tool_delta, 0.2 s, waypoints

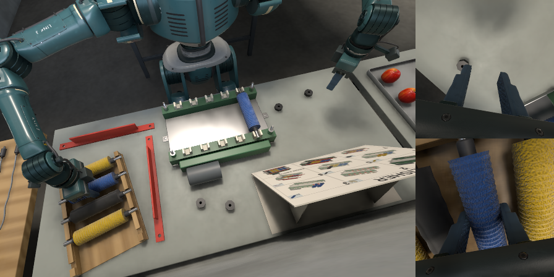R -424 634 159, -1 100 1, -44 -1 90, 42. L 387 525 472, 0 100 0, -60 0 -80, 38. Base. Camera 1491, -6 89 46, 100 7 0

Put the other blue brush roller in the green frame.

R499500489500500500489 L500500500
